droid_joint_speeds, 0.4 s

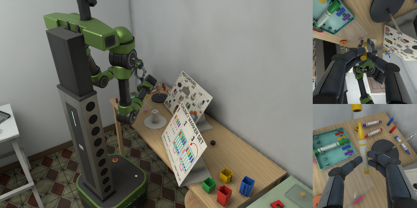R joints -18 -10 118 44 -93 46, 446 8 107, 56 40 -72, 74 -63 23, 10, tips 0 -14 145, 12 13 147, -12 14 146. L joints 9 13 96 74 -97 153, 495 97 185, -37 -66 -66, 64 -69 33, 3, tips 0 12 145, 12 -7 146, -12 -10 146. Torso joints 609. Base. Camera -747 -1263 1169, 60 58 -56, 68 -73 -3

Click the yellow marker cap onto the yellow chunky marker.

[0.00, 0.01, 0.03, 0.00, -0.03, 0.03, 1.00, 0.000, 0.000, 0.000, 0.000, 0.000, 0.000, 0.000, 0.000, 0.000, 0.00, 0.01, 0.03, 0.00, -0.01, 0.04, 1.00, 0.000, 0.000, 0.000, 0.000, 0.000, 0.000, 0.000, 0.000, 0.000, -0.020, 0.000, 0.000, 0.000]
